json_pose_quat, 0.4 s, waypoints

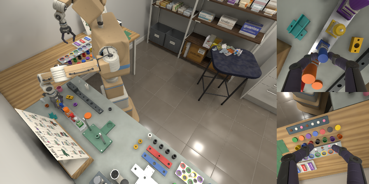R 277 -372 301, 0 0 -100, 98 21 0, 44, tips 0 -31 146, 0 30 146. L 468 158 84, 0 0 -100, -44 -90 0, 20, tips 0 19 146, 0 -18 146. Base. Camera 129 935 1081, -25 -55 -80, -93 36 4
{"right": {"position": [0.277, -0.372, 0.301], "rotation": [0.001, -0.630, -0.776, 0.002], "gripper": 0.044, "thumb": [0.000, -0.031, 0.146], "index": [0.000, 0.030, 0.146]}, "left": {"position": [0.468, 0.158, 0.084], "rotation": [0.000, 0.975, -0.223, -0.001], "gripper": 0.020, "thumb": [0.000, 0.019, 0.146], "index": [0.000, -0.018, 0.146]}, "base": [0.000, 0.000, 0.000]}

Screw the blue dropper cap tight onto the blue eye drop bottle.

{"right": {"position": [0.278, -0.372, 0.301], "rotation": [0.000, -0.630, -0.776, 0.002]}, "left": {"position": [0.468, 0.157, 0.085], "rotation": [0.001, 0.998, -0.070, -0.002], "gripper": 0.027, "thumb": [0.000, 0.022, 0.146], "index": [0.000, -0.021, 0.146]}}
